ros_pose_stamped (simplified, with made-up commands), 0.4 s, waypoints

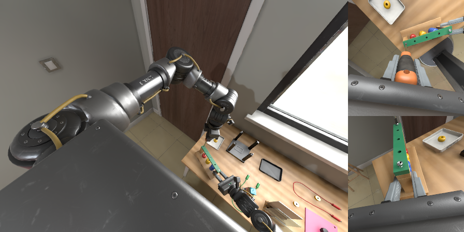R 413 -73 73, 43 77 -47, 87 -49 0, 24. L 494 72 263, 0 0 -100, -87 -50 0, 32. Base. Camera 110 44 872, 50 36 -78, 59 -81 0
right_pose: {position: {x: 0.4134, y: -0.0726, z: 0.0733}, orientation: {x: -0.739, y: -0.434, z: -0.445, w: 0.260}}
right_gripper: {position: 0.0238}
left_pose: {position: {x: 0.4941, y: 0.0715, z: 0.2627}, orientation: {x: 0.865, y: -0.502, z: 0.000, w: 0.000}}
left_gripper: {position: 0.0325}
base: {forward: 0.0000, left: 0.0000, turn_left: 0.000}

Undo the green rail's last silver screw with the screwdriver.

right_pose: {position: {x: 0.4136, y: -0.0724, z: 0.0732}, orientation: {x: -0.738, y: -0.435, z: -0.445, w: 0.260}}
right_gripper: {position: 0.0178}
left_pose: {position: {x: 0.4955, y: 0.0719, z: 0.2586}, orientation: {x: 0.996, y: -0.090, z: 0.001, w: -0.003}}
left_gripper: {position: 0.0000}
